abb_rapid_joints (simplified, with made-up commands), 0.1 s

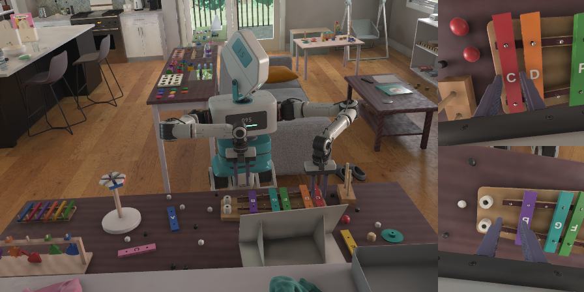R joints 108 28 -95 110 -74 87 -90, 385 -75 888, 0 0 -100, 16 99 0, 36. L joints 105 52 -110 105 97 -80 42, 454 259 812, 0 0 -100, -15 -99 0, 36. Torso joints 247. Base. Camera 1867 -320 1830, -89 9 -45, 14 99 -7
T_ROB_R: MoveAbsJ [107.6,28.0,-95.5,110.4,-74.5,87.4,-89.6], v10, fine, tool0;
T_ROB_R: g_MoveTo 36.4;
T_ROB_L: MoveAbsJ [105.3,52.2,-110.1,104.7,97.2,-80.1,41.6], v10, fine, tool0;
T_ROB_L: g_MoveTo 36.5;
Set_torso [247.4];
Set_base [0.0,0.0,0.0];

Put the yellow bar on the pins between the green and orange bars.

T_ROB_R: MoveAbsJ [107.5,28.0,-95.6,110.4,-74.6,87.3,-89.6], v10, fine, tool0;
T_ROB_L: MoveAbsJ [109.3,51.0,-109.4,101.5,99.9,-82.5,39.3], v300, fine, tool0;
T_ROB_L: g_MoveTo 47.5;
